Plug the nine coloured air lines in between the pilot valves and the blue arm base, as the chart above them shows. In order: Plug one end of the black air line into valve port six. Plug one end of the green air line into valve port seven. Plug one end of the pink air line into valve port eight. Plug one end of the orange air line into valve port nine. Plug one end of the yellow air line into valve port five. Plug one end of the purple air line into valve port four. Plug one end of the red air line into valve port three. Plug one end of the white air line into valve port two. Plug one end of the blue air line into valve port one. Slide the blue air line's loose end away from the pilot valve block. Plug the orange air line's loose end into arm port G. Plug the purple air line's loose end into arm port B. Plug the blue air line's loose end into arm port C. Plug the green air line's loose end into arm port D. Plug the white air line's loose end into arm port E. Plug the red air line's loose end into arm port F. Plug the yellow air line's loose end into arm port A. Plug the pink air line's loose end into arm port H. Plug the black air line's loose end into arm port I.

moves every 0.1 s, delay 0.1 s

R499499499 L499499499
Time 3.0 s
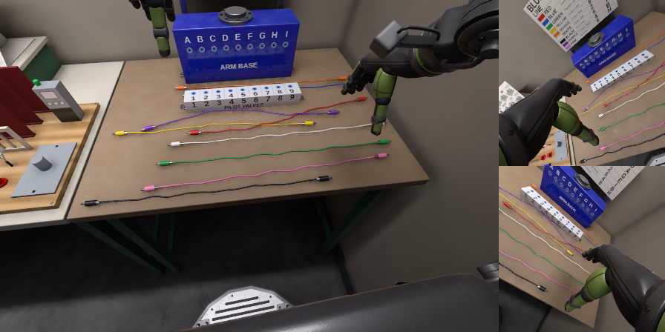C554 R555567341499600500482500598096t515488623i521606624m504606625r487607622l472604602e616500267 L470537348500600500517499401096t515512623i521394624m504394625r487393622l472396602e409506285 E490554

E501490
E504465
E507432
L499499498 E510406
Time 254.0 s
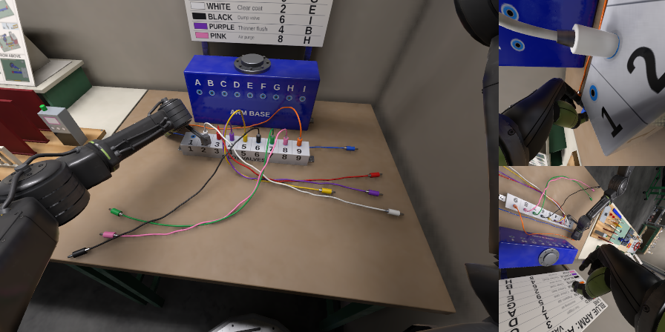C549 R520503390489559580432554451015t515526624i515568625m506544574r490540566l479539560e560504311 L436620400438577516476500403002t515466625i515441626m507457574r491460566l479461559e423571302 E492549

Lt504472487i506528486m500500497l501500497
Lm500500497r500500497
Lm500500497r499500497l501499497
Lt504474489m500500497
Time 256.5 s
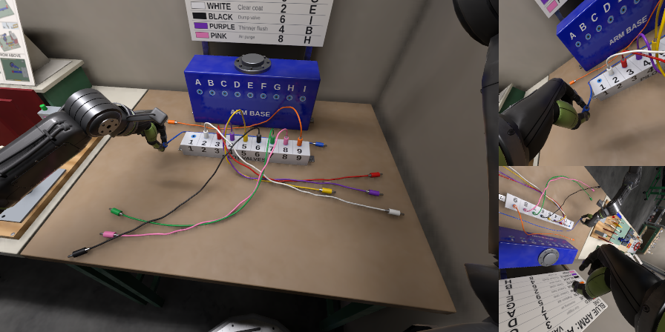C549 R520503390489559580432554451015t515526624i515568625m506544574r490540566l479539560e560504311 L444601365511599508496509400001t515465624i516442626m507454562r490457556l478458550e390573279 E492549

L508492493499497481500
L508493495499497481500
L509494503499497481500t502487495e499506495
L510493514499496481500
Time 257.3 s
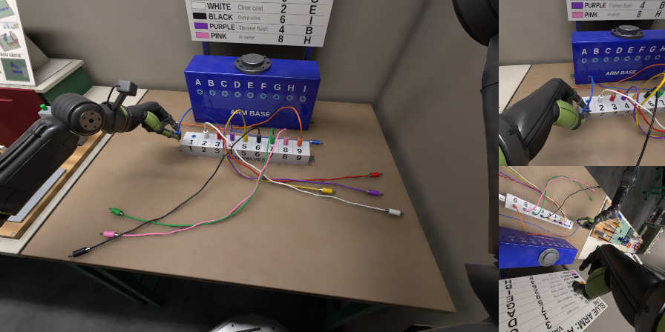C549 R520503390489559580432554451015t515526624i515568625m506544574r490540566l479539560e560504311 L454595373562578509510503401001t516465624i516442626m507454563r490457556l478458550e392579278 E492549

L510504525500498488500t502481493i503518493
L507510515500498492500t502479492i504521491
L503511506t502477491i504524490
L501509501501499499500t502484495i503516494
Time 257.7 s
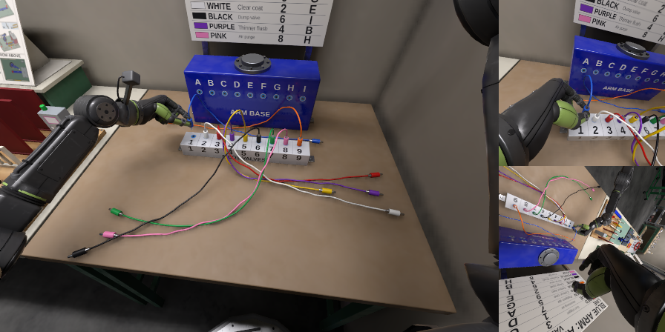C549 R520503390489559580432554451015t515526624i515568625m506544574r490540566l479539560e560504311 L458597384575565510514500401001t516464624i516442625m507454563r490457556l478458550e400583284 E492549

L500505499t501488496i502513496
hold
hold
hold
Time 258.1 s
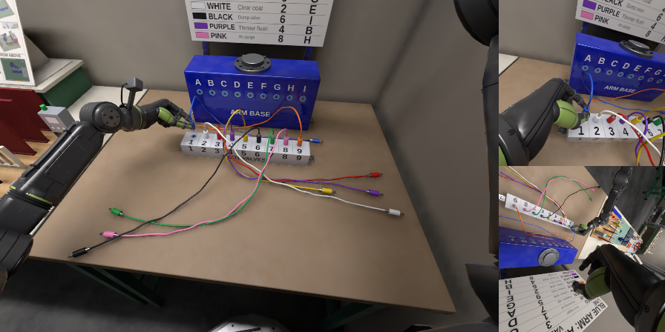C549 R520503390489559580432554451015t515526624i515568625m506544574r490540566l479539560e560504311 L458599385576564512515501401001t515464624i516442626m507454563r490457556l478458550e401585284 E492549

L499503498
L497507497
L497508497
L499506498
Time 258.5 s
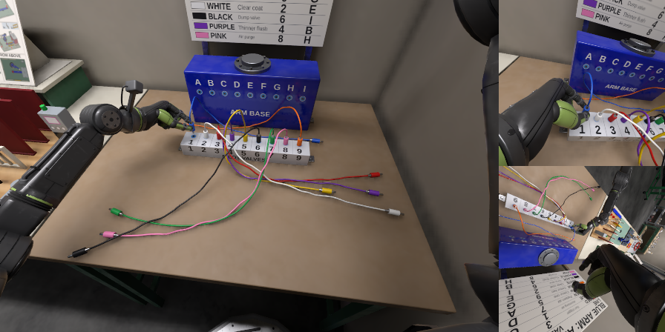C549 R520503390489559580432554451015t515526624i515568625m506544574r490540566l479539560e560504311 L458601384576564512515501401001t515464624i516442626m507454563r490457556l478458550e401585283 E492549

L501504499
L501503499
L501504499
L501505498
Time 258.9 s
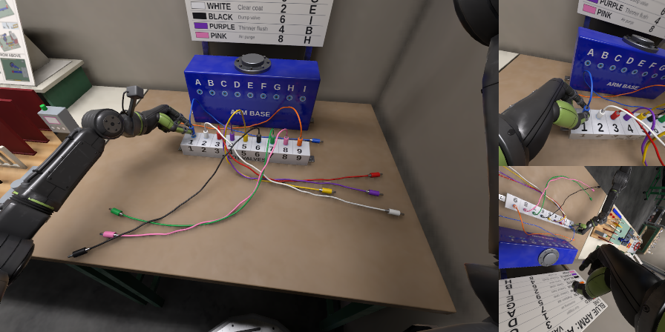C549 R520503390489559580432554451015t515526624i515568625m506544574r490540566l479539560e560504311 L457604384576564512515501401001t515464624i516442626m507454563r490457556l478458550e401586282 E492549

L501505498t502486495i502515494
Lt502483494i502518493
Lt502481493i503520492
Lt502478491i504522490
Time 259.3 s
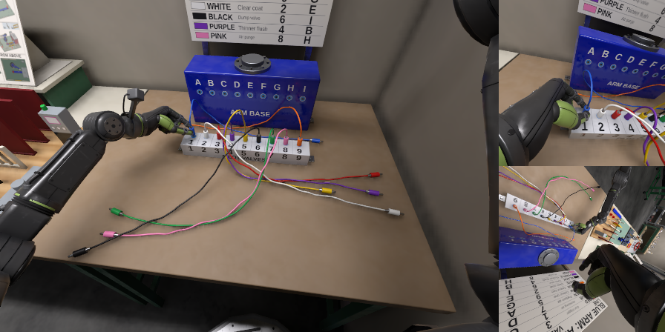C549 R520503390489559580432554451015t515526624i515568625m506544574r490540566l479539560e560504311 L457604384576564512515501401001t516464624i516442626m507454563r490457556l478458550e401587282 E492549

L501504498t503474489i505526488
L501509497t503473488i504527486
L501515496
L502517495
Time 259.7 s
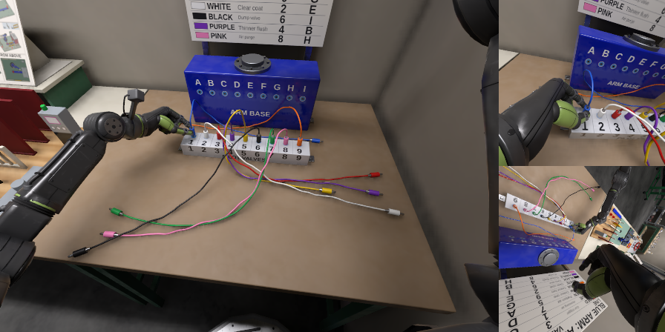C549 R520503390489559580432554451015t515526624i515568625m506544574r490540566l479539560e560504312 L457605384576564512515501401000t517464624i517443626m507454563r490457556l478458550e401587282 E492549

L503518495
L504517495t499475489i505527487
L506513495
L507511494t500483492i504522489
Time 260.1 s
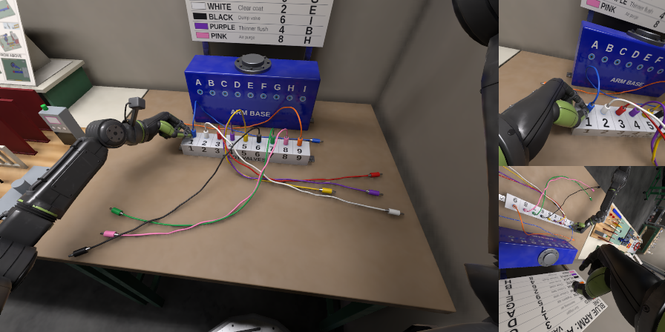C549 R520503390489559580432554451015t515526624i515568625m506544574r490540566l479539560e560504312 L457609384576564513516502401000t518457622i517447624m507454563r490457556l478458550e401589281 E492549

L506512493t501482492
L506513494i505523488
L506513495
L506513496t501482491
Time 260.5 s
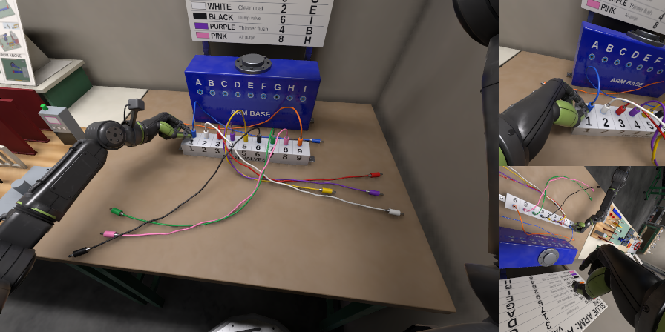C549 R520503390489559580432554451015t515526624i515568625m506544574r490540566l479539560e560504312 L456609384576563514516503401000t518456622i517446624m507454563r490457556l478458550e401590280 E492549

L507514497i505523488
L508514496
L508514495
hold
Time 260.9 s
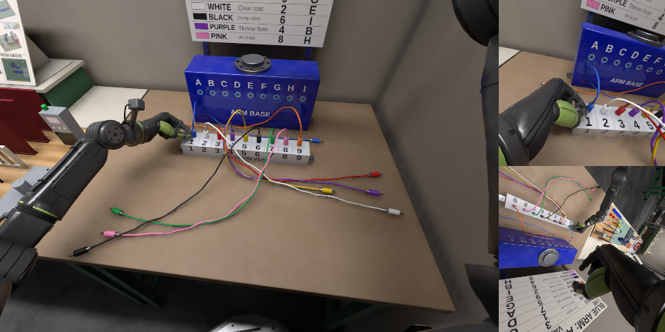C549 R520503390489559580432554451015t515526624i515568625m506544574r490540566l479539560e560504312 L457609384576563514516503401000t517456622i517447624m507454563r490457556l478458550e401590281 E492549

L507512496
L506501499
L505491501e501490508
L505489502
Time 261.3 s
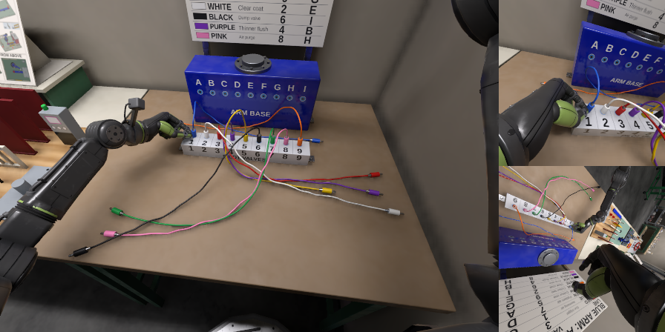C549 R520503390489559580432554451015t515526624i515568625m506544574r490540566l479539560e560504312 L457609384576564513515502401000t517456622i517447624m507454563r490457556l478458550e401589281 E492549

hold
Lt500498500i501502499m499502511r500503510l501502508
Lt501488496i502512495m499502508r500503507l501502506
Lt502478490i504521489m500501503r500501503l501501503
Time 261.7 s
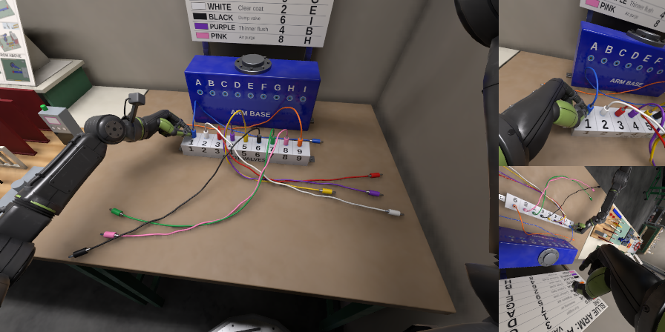C549 R520504390489559580432554451015t515526624i515568625m506544574r490540566l479539560e561505311 L457608384575565512515500401000t516457622i517448624m507455565r490458557l478459552e401587282 E492549

L505499499t502482492i503518491m500500497r500500497l500499498
L505502499t502485494i503515493
L505502499t502484493i502516492m500500497r500499497l500499498
Lt501487495i500513494l500499498
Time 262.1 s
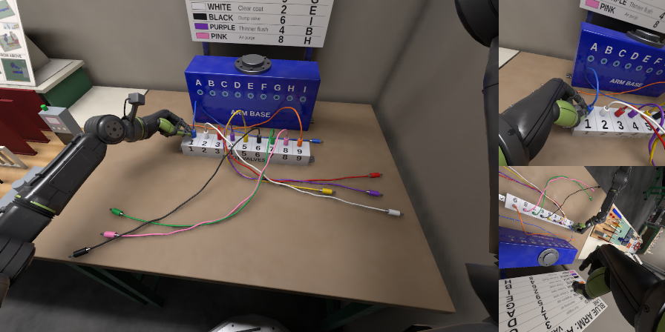C549 R520504390489559580432554451015t515526624i515568625m506544574r490540566l479539560e561505312 L457608384576564512515501401000t517457623i519447624m506457568r490459560l478460554e401588282 E492549

Lt499490496i498510496m500499498
Lt499488495i498511495l501500500
Lt500493498i500506498m500500501r500500501
Lt500498499i500502499m500500502r500500502l501501502
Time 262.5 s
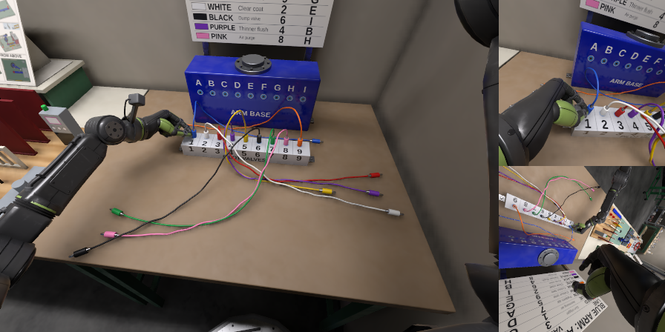C549 R520504390489559580432554451015t515526624i515568625m506544574r490540566l479539560e561505312 L457608384576564512515501401000t516457622i517447624m506456565r490458558l478459553e401588282 E492549

Lm500500503r500500502l500501502
R502500499 Lt500502501i499499501m500500508r500501507l500502506
Lt500497500i500504499m500501505r500501505l500501504
Lm500500502r500501502l500500502
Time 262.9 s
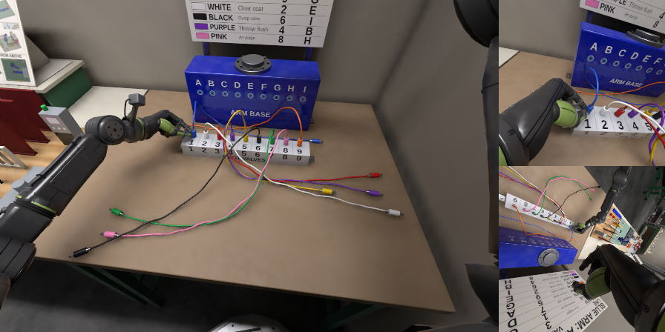C549 R520504390489559580432554451015t515526624i515568625m506544574r490540566l479539560e561505312 L457608384576564512515501401000t515458623i516446625m506456569r490459561l478460556e401588282 E492549

Li501505498r500500499
Lm500500498r500500498l501500499
Lt500498499i500502499m500500499r500500499
Lt500501500i500500501m500500501r500500501l500500501
Lt500502500i500498500
Lt500505501i499496500
Lt500513501i499489499r500500501
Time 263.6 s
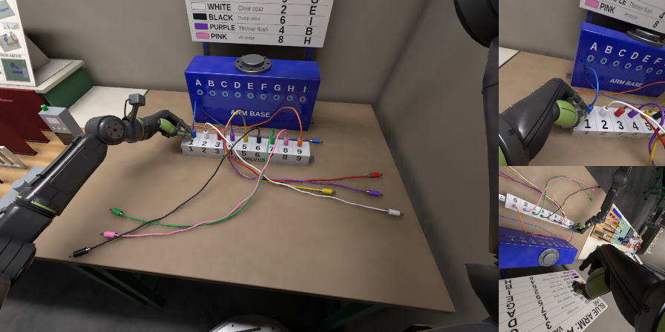C549 R520504390489559580432554451015t515526624i515568625m506544574r490540566l479539560e561505312 L457608384576564512515501401000t514458623i516444625m506456572r490460564l478461558e401588282 E492549

Lt501517501i499488500m500500501r500500501
Lt502518501i499492500r500500501l501500501
Lt501508501m500500501r500500501
Lt500501500m500500501
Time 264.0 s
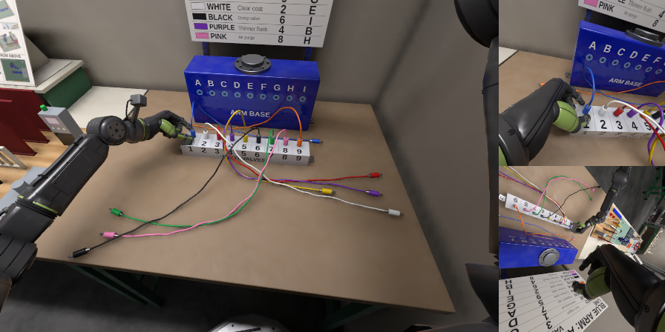C549 R520504390489559580432554451015t515526624i515568625m506544574r490540566l479539560e561505311 L458608384576564512515500401014t515474624i515433625m507456573r490460565l478460559e401588282 E492549

Lt500497500
R501501499500501501500 L498496498
R502505500499504502500 L495492498
R504512500498508504500 L490486497
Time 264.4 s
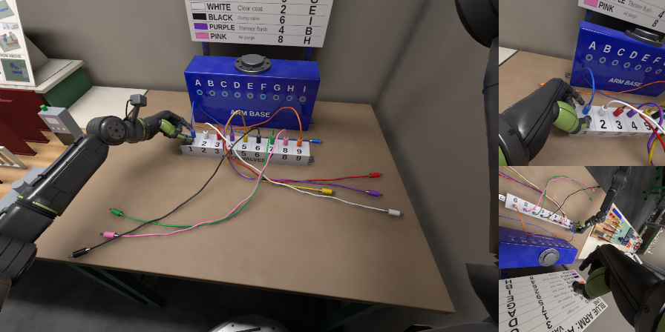C549 R520504390489559580431553451015t515526624i515568625m506544574r490540566l479539560e562505312 L457608384576564512515500401015t515474624i515433625m507456574r490460566l479461559e401588282 E492549

R506518501497512506500 L484479496
R508522502496515507500 L482473490501502502500
R507523502496516507500 L485470481503505504500
R506520501497513506500 L488470471505508507500
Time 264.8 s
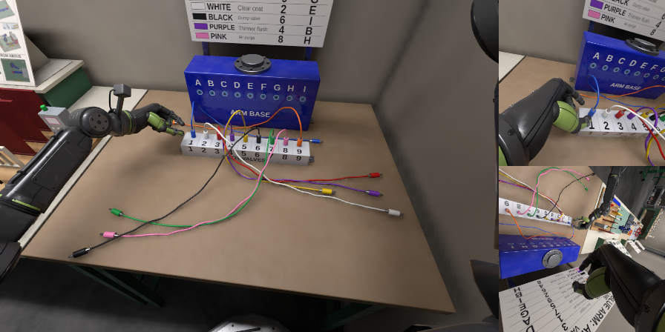C549 R522511391498562578420546461015t515526624i515568625m506544574r490540566l479539560e571511314 L451600382575565511514501401014t515474624i515433625m507456574r490460566l479460559e397584280 E492549

R504513499498509505500 L491469463507511510500
R503506499499505503500 L494469458508513511500
L495469457508513511500
L496471463508513511500
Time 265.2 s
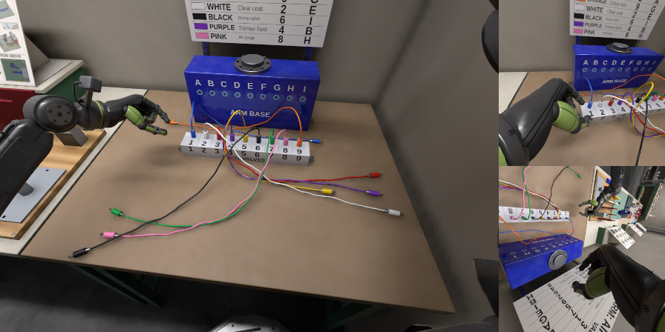C549 R525518392505565576412539472015t515526624i515568625m506544574r490540566l479539560e578515314 L447588367567574508499512401014t515474624i515433625m507456574r490460566l479460559e387579272 E492549

R500500499 L497472473508514511500
L499473483507514512500
L500474492508513512500
L500475497508513511500
